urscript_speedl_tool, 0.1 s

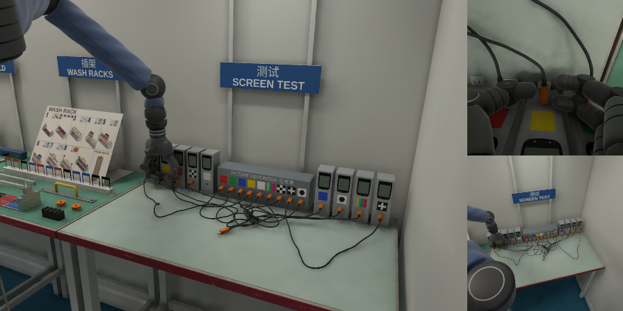R -267 505 1293, 4 100 8, -92 0 38, 22, tips 0 -23 158, 15 22 160, -15 21 159. Base. Camera 543, 0 30 95, 100 -2 0

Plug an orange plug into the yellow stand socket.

speedl(in_tool([0.000, 0.000, 0.000, 0.00, 0.00, 0.00]), a=5)
rq_move(214)
set_thumb([0.000, 0.000, 0.000])
set_index([0.000, 0.000, 0.000])
set_middle([0.000, 0.000, 0.000])
set_base([0.000, 0.000, 0.00])
